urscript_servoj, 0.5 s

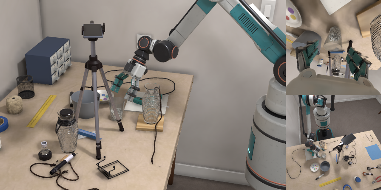R joints 22 53 145 34 80 -75, 730 -138 123, 37 44 -82, -77 64 0, 100. Torso joints 142. Camera 300 1512 1017, 17 -87 -47, -98 -21 3
servoj([0.3900, 0.9330, 2.5349, 0.5898, 1.3948, -1.3162])
rq_move(43)
set_torso([0.142])

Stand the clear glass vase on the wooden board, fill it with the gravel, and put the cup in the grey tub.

servoj([0.3490, 1.0238, 2.5709, 0.5830, 1.3709, -1.2822])
